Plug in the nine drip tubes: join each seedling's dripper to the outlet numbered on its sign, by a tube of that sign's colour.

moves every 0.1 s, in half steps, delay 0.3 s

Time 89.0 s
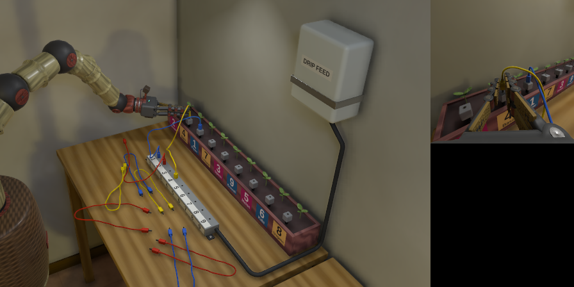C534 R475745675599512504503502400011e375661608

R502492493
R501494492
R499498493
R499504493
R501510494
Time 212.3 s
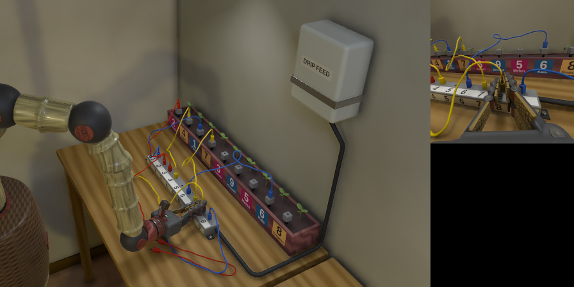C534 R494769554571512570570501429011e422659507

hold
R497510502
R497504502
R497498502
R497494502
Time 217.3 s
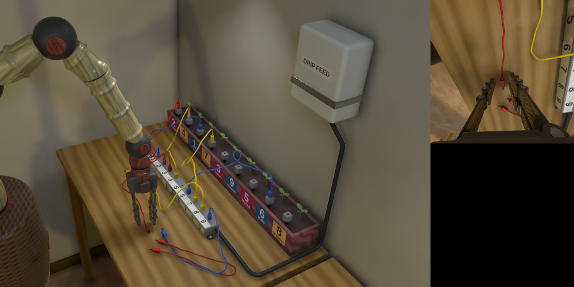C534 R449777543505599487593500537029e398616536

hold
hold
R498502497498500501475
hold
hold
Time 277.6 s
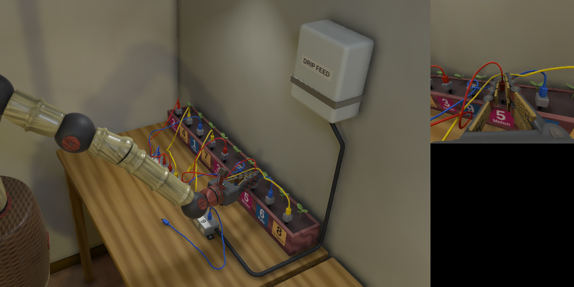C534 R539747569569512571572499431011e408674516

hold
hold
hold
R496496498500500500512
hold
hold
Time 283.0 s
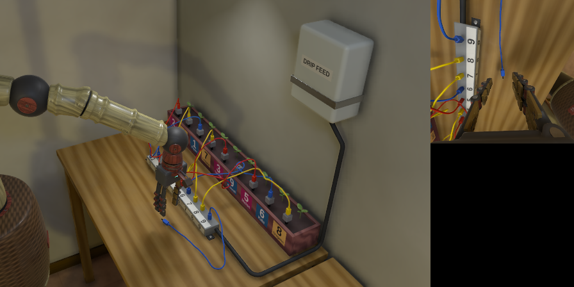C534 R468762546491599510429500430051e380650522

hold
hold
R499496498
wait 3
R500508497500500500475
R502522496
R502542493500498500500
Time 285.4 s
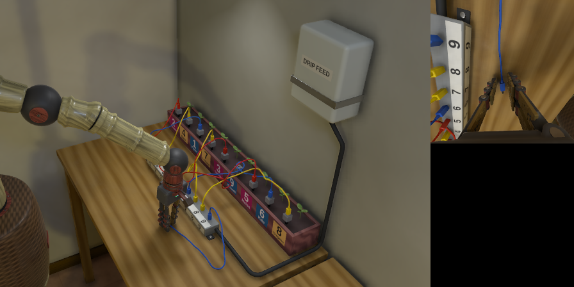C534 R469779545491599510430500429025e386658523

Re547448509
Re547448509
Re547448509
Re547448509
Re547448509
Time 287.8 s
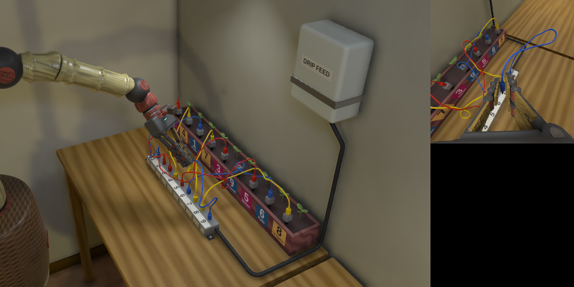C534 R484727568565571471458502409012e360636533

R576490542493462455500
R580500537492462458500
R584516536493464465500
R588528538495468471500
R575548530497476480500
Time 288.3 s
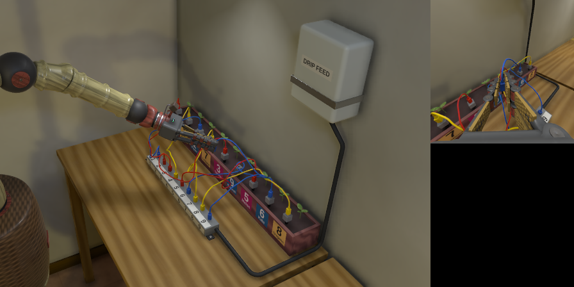C534 R505723583595531491490503401012e366642539

R554568521499486488500
R526564510499492493500
R507548502
R498528497
R496514495
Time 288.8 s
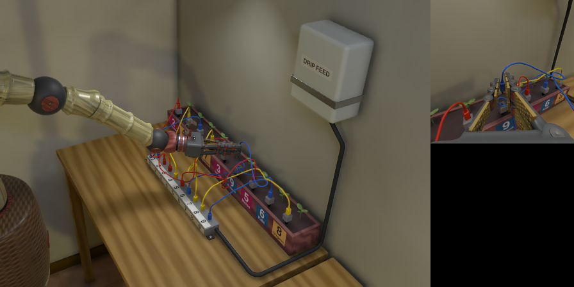C534 R525735592599513510510498401012e382661543

R499504496
hold
hold
hold
R498502497498500501500
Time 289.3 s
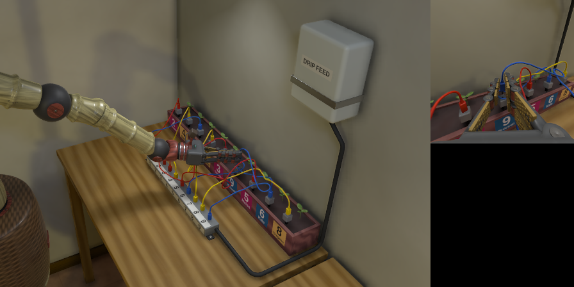C534 R525741592599512511512498401012e385667544

R496506498
R496508498
R499506498
R500502497
R499502496
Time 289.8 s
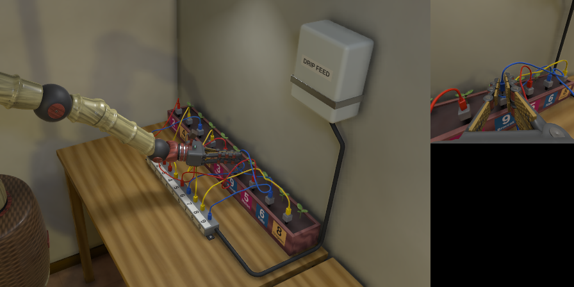C534 R525742592599512511512497401012e385668544

R498506497
R498508497
R498510497
R498512497
R498512497
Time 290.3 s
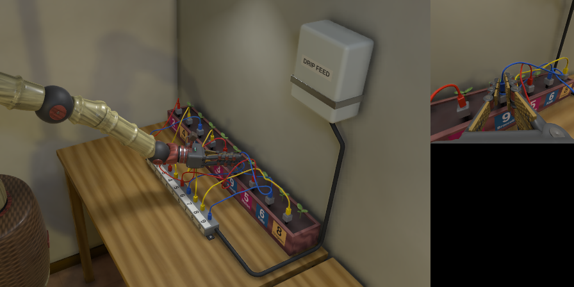C534 R525744592599512511511498401012e386669544

hold
hold
R498496497
R498488497
R498482497
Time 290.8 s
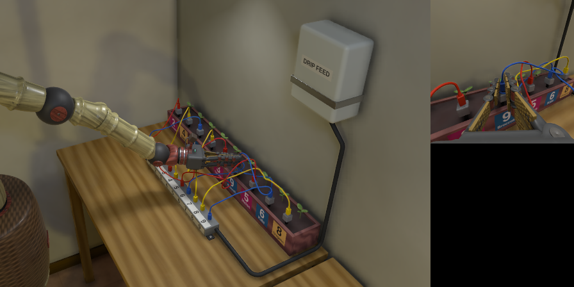C534 R525745592599511511511498401012e386671545

R498478497
R495480497
R493490498
R492502499
R491502502
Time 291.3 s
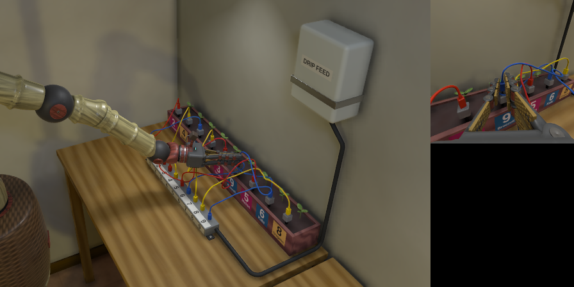C534 R525743592599512511512498401012e385668544

R487500503
R487496503
R494494499
R503494495
R511494491
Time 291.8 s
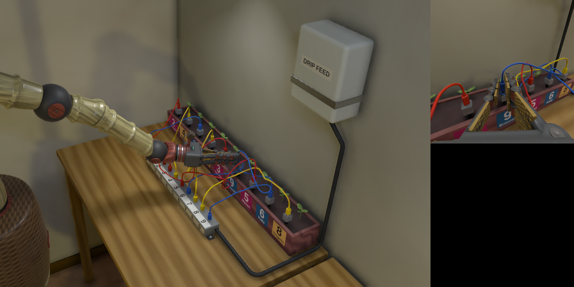C534 R523744593599512511511498401012e384668545

R515494490
R509494493
hold
hold
Re543456522
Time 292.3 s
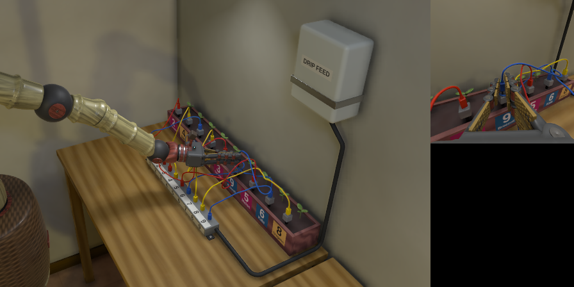C534 R525743592599512511512498401012e385668544

Re543456522
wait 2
R499494498500510500500
R499494498500518500500
R498496501500524500500
R497498502500522500500
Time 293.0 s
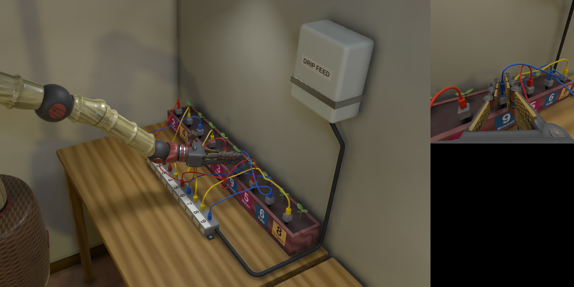C534 R525743592599512511512498401012e386668544

R497500500500514500500
R498502497
R499502496
R499504496500500500500
R498506497
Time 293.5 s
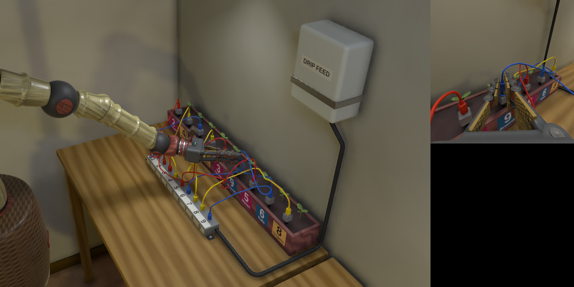C534 R525743593599513494495497400012e388668551

R499510498
R498514497
R498516497
R498514497
R498512497
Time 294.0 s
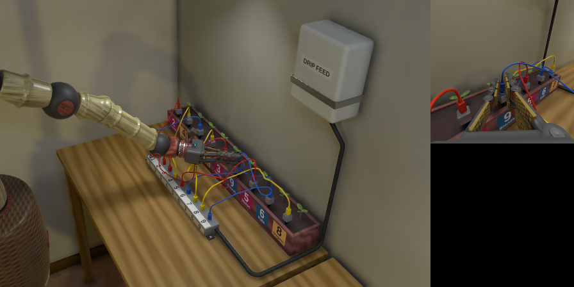C534 R525745593599512494494497400012e388670552

hold
hold
R498516497
R498520497
R498524497
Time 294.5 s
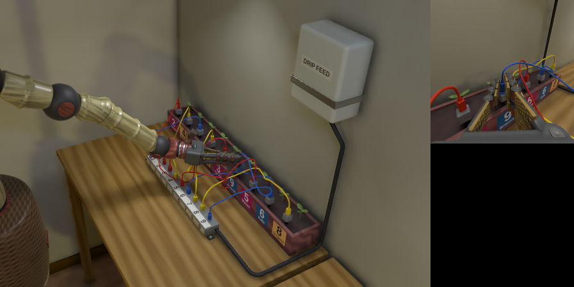C534 R525746593599511494494497400012e389671552

R498526497
R498530497
R499530496
R498524497
hold
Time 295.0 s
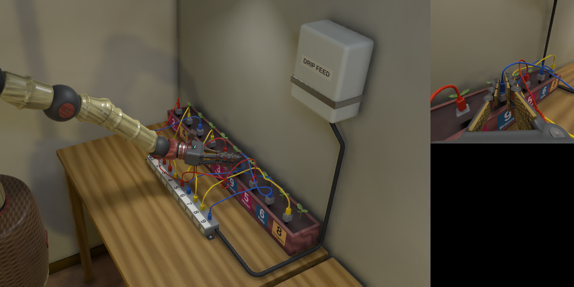C534 R525746593599510493494497400012e390673553

hold
R498514497
R498506497
R498498497
R498494497
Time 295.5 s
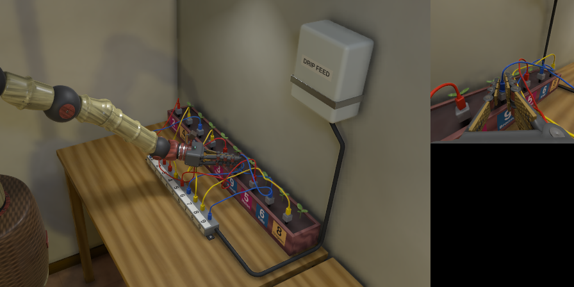C534 R525747593599510493494497400012e390673553

R498492497
hold
hold
hold
R498494497
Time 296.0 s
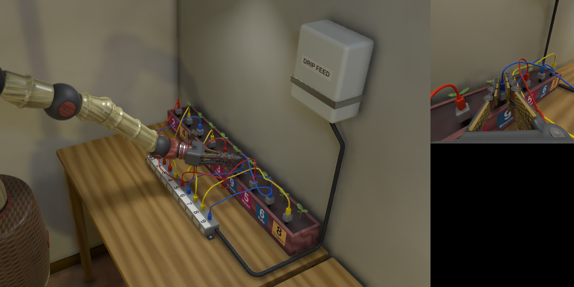C534 R525747593599512494494497400012e389671552

R498496497500500500512
hold
hold
hold
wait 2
R498498497
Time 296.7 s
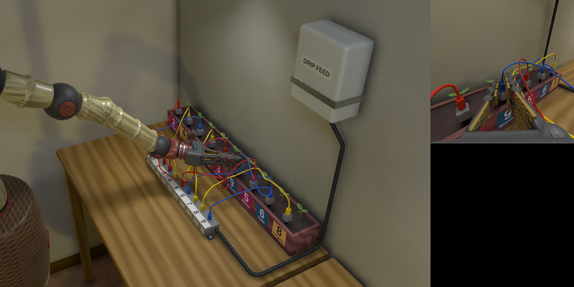C534 R525747593599512494494497400014e389671552

R492496499
R480494498
R453486499
R427476501
R420446502
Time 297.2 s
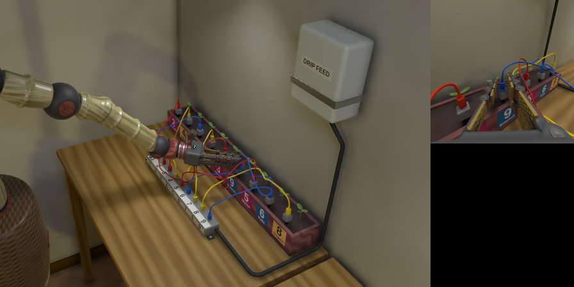C534 R524747593599513494494497400024e389670552

R426420497
R434406484
R436412464500500500540
R433428444500500500540
R428450427500502500540
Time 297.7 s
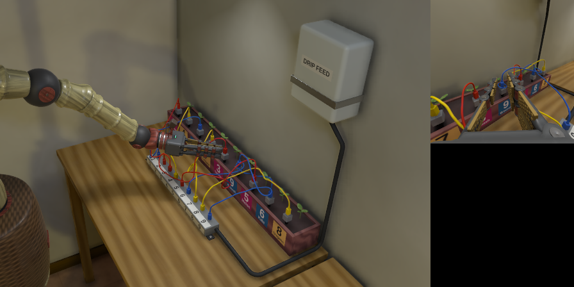C534 R506734593599512494495497400024e377658549

R428470422500502500540
R433482428500502500540
R450490446500502500539
R470494465
R488498481
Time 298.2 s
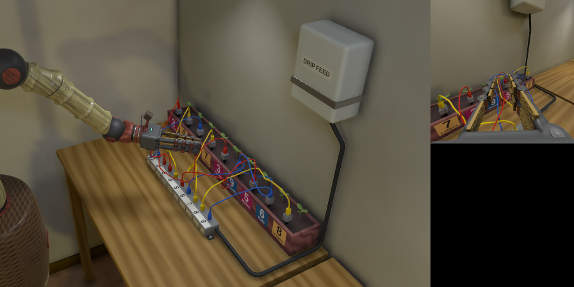C534 R487721577599513495495497400034e361639537

hold
hold
hold
hold
hold
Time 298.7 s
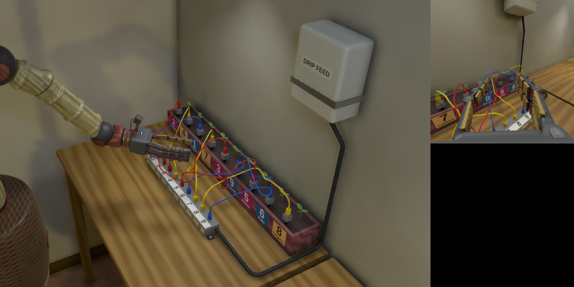C534 R481721571599513494495497400069e356634533

R499496496
R499496496
hold
R498496497
hold
hold
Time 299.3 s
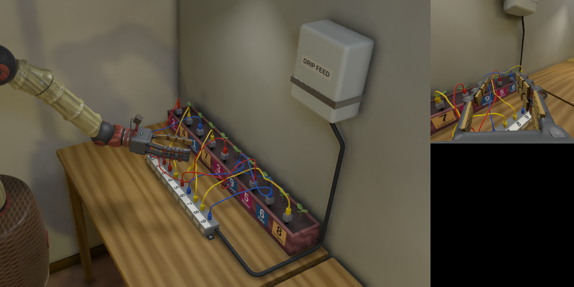C534 R481720571599513494494497400069e356634533

hold
hold
hold
hold
hold
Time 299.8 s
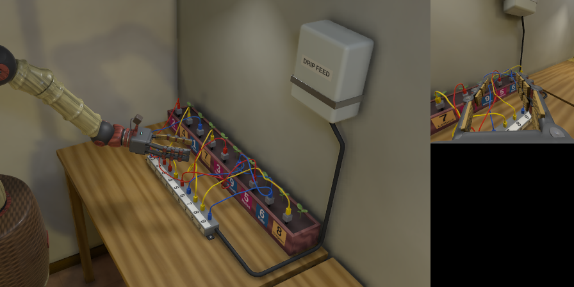C534 R481720571599513494494497400069e356634533

hold
hold
hold
hold
hold
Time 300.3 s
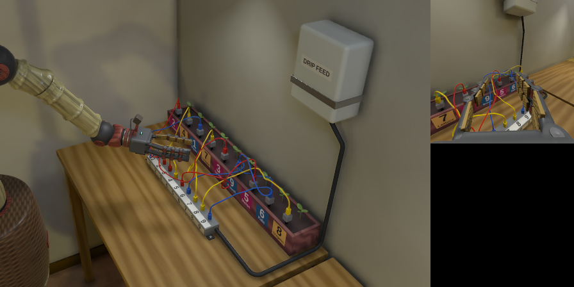C534 R481720571599513494494497400069e356634533

done
